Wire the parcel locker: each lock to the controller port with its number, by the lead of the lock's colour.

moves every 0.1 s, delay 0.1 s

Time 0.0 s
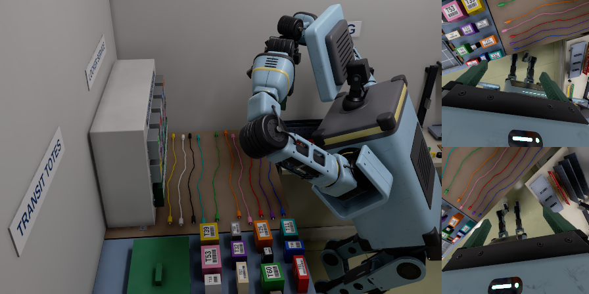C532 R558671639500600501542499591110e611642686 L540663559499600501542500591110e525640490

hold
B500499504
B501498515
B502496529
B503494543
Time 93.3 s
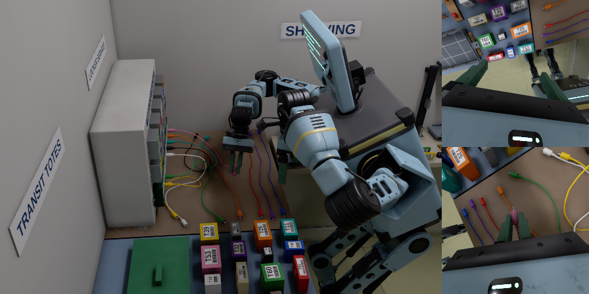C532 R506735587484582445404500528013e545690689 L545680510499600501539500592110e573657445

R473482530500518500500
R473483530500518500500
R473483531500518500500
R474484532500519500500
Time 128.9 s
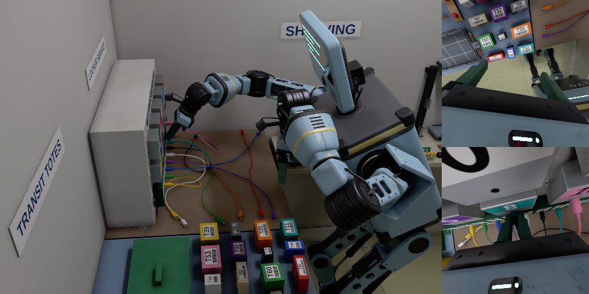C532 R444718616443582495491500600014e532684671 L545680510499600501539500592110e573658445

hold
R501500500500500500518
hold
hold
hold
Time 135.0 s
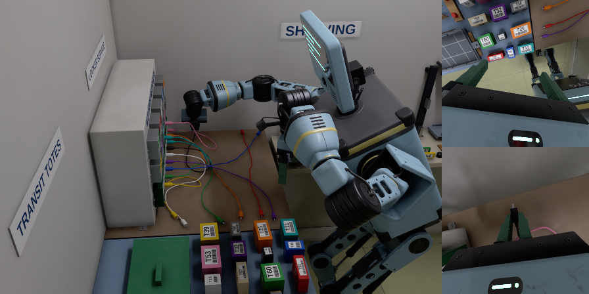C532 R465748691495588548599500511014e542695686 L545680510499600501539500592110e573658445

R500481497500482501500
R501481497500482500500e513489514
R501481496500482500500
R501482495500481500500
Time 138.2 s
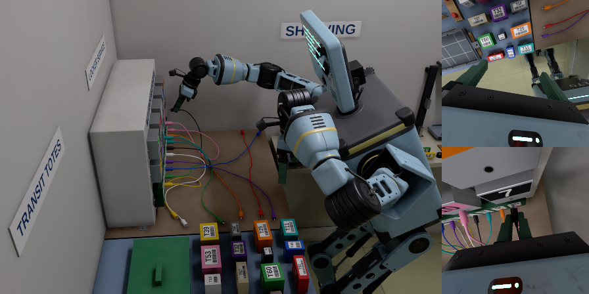C532 R445718673452587496492500600014e546684690 L545680510499600501539500592110e573658445

R491500499
R492499500
R494500499
R496499500
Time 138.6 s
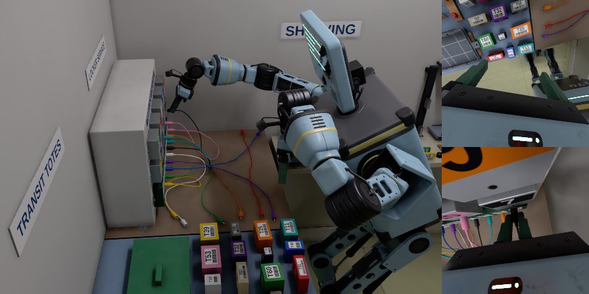C532 R442718673452588496492500600014e543684687 L545680510499600501539500592110e573658445

hold
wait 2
R495499500500500502500
R491499500500500503500
R489500500500500504500
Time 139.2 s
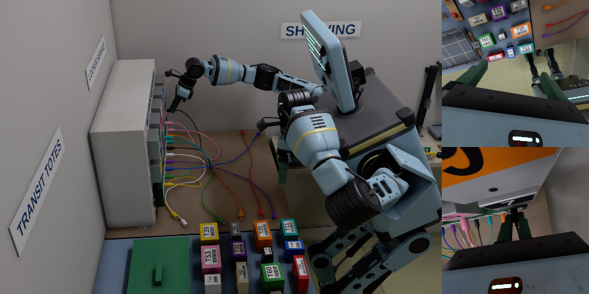C532 R442718673452588495491500600014e542684686 L545680510499600501539500592110e573658445

R489500500
hold
hold
R491500500500501504500
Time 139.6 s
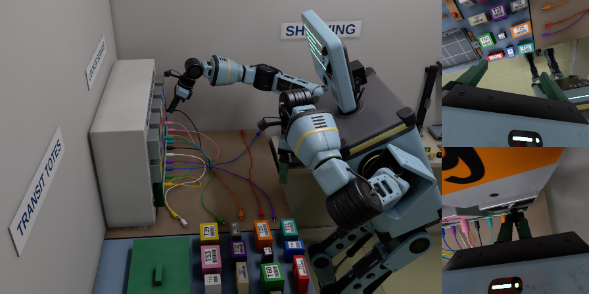C532 R441718673452587495491500600014e542684685 L546680510499600501539500592110e573658445

hold
hold
R496499500500500501500
R500499501500500500500
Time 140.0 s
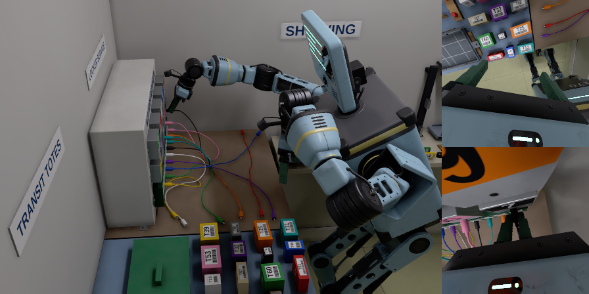C532 R441718673451587496491500600013e542684685 L546680510499600501539500592110e573658445

R501499500500500500500
R501499500
hold
hold
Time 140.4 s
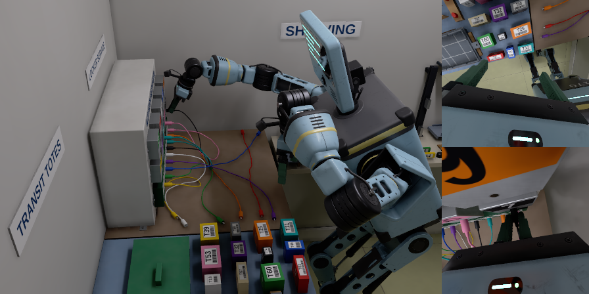C532 R441718673452587496491500600013e542684686 L545680510499600501539500592110e573658445

R501499500500500500518
hold
hold
hold
R501498500
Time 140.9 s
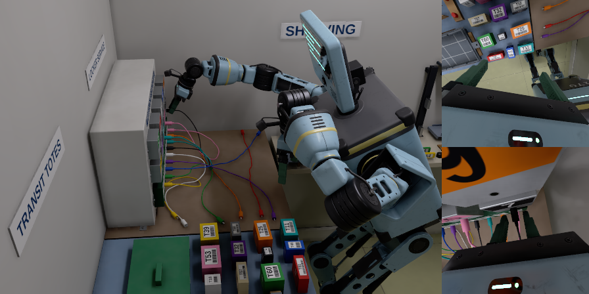C532 R441718673452587496491500600031e543684686 L545680510499600501539500592110e573658445

R507488501500502500500
R515478502500505500500
R523481504500511500500
R529491506501516500500e520494520
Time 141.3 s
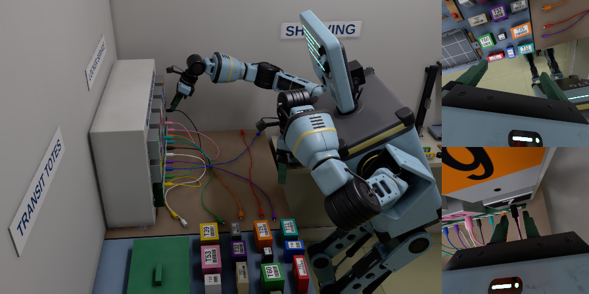C532 R445711674451587498497500600031e547682691 L545680510499600501539500592110e573658445

R532500507501518500500e524498521
R532505507501518501500e522501519
R532508507501518500500
R532510506501519500500
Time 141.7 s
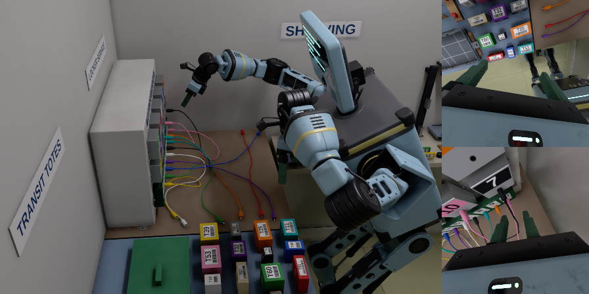C532 R459712677451586513524498597031e556682699 L545680510499600501539500592110e573658445

R532511506501519500500
R532511506500518500500
R532512506500518500500
R532512505501518500500
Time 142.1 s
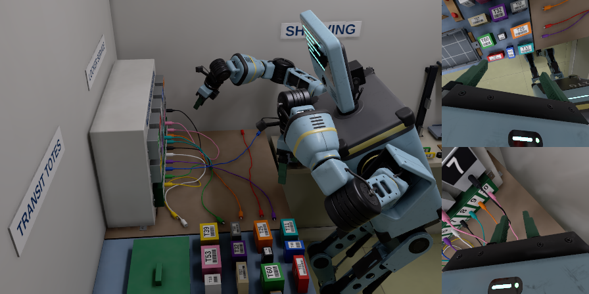C532 R474716680457586527550498586031e563684704 L545680510499600501539500592110e573658445

R532512504501519500500
R533513504501519500500
R532513504501518500500
R532513503501518500500e510500506
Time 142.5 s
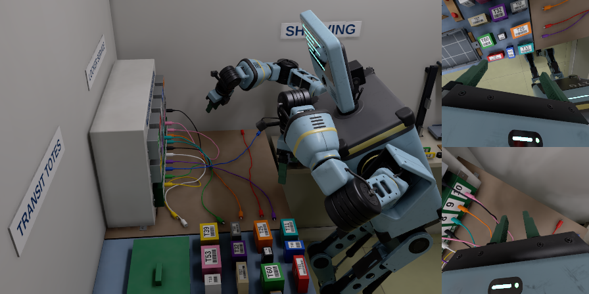C532 R488722682465585540573497569031e568686707 L545680510499600501539500592110e573658445

R532514503501519500500
R532513502501519500500
R533514502500519500500
R532514502500518501500
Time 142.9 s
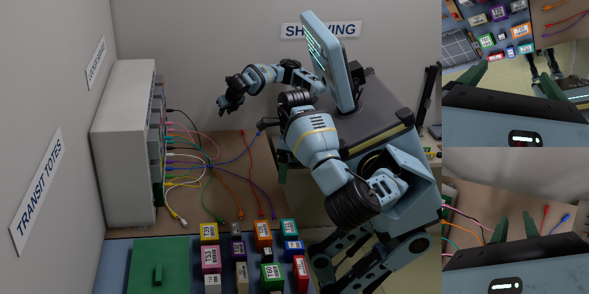C532 R502728683477584550589497546031e572687709 L545680510499600501539500592110e573658445

R533515501501518500500
R533514500501519500500
R532514500501519500500
R532515501501518500500
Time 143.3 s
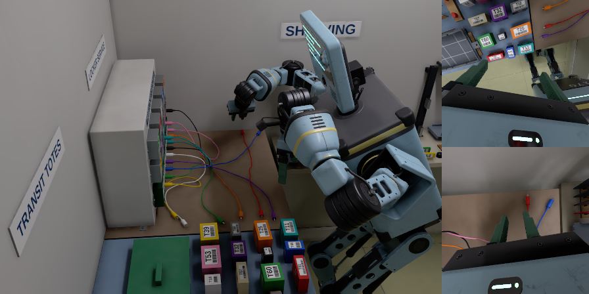C532 R517734684491583555598498519031e575689710 L545680510499600501539500592110e573658445

R532515501501518500500e508498504
R531515501501519501500e508494504
R526517504500519501500e507496503
R521520510500517500500e510503503
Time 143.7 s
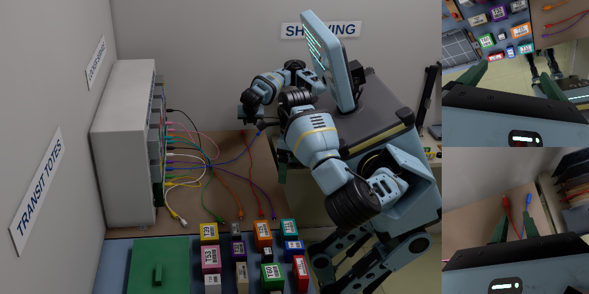C532 R531741684506582557600499491031e578688711 L545680510499600501539500592110e573658445

R515519515501513500500
R509515516501507500500
R504508511500503500500
hold
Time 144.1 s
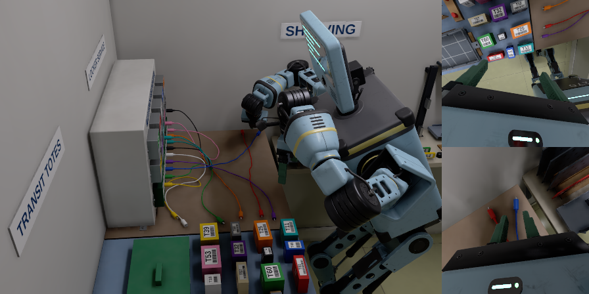C532 R537748690515582556597499475031e583690713 L545680510499600501539500592110e573658445

hold
hold
R500500500
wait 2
R503510509
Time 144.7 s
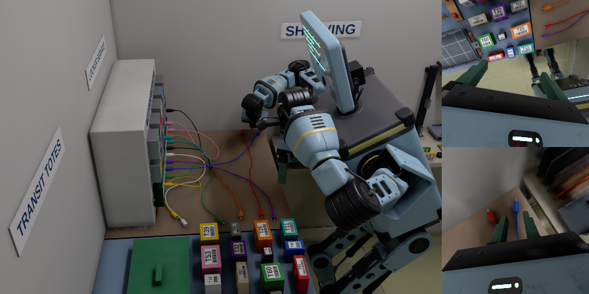C532 R537748691515582556597499475031e583690713 L545680510499600501539500592110e573658445

R507520518500500501500
R507524518
R504522513
R502517508
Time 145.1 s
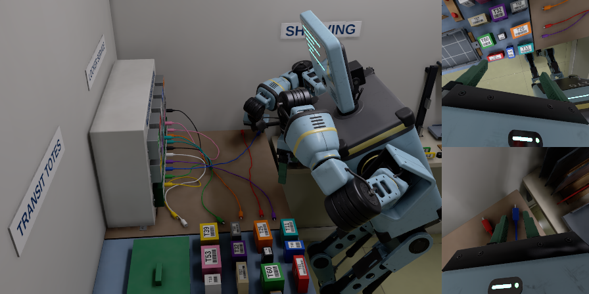C532 R539757698515582556597500475031e588692714 L545680511499600501539500592110e573658445

R501512505
R500506502
R500502501
hold
